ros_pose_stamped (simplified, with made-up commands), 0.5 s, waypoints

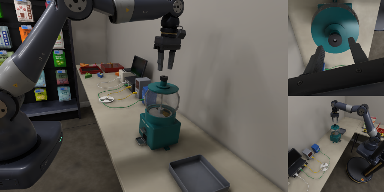R 598 197 367, -1 0 -100, -82 -57 0, 51. Camera 439 -480 518, 10 92 -39, 99 -9 5
pose: {position: {x: 0.5984, y: 0.1973, z: 0.3675}, orientation: {x: 0.887, y: -0.463, z: -0.003, w: 0.000}}
gripper: {position: 0.0505}

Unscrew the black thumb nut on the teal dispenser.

pose: {position: {x: 0.5991, y: 0.2005, z: 0.3229}, orientation: {x: 0.887, y: -0.463, z: -0.003, w: 0.000}}
